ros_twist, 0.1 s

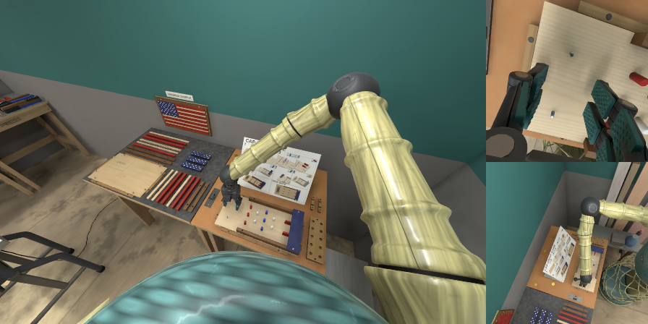R 551 138 925, 0 -1 -100, -19 -98 1, 55. Base. Camera 130 13 1685, 69 11 -72, 16 -99 0

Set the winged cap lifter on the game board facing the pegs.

twist: {linear: {x: 0.085, y: 0.200, z: -0.006}, angular: {x: 0.00, y: 0.00, z: 0.00}}
gripper: {position: 0.055}
cmd_vel: {linear: {x: 0.000, y: 0.000}, angular: {z: 0.00}}
